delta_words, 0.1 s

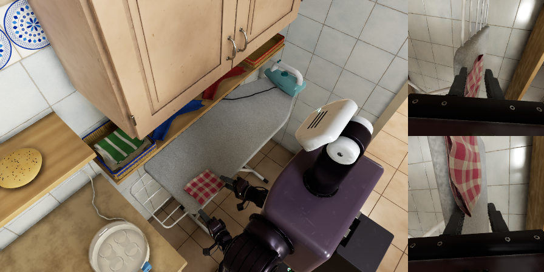R 73 1225 616, -80 24 55, -18 -97 17, 40. L -28 1230 456, -59 24 77, -18 -97 16, 30. Base. Camera 2140, -1 81 58, 100 2 0

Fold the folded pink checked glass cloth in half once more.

R right 12 away 6 tipaway 0 L right 1 B500500500
